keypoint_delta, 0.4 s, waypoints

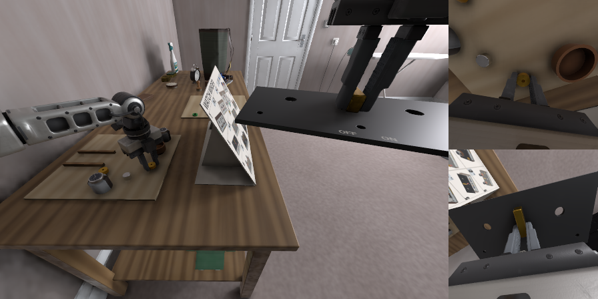R 165 73 197, 1 100 0, 94 -1 -34, 14. L -249 373 398, 0 100 0, 58 0 81, 26. Base. Head 0 38. Camera 1177, 0 61 79, 100 0 0

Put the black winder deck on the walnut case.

R500499500512500495488500504 L537384424487501478513501522 E501500
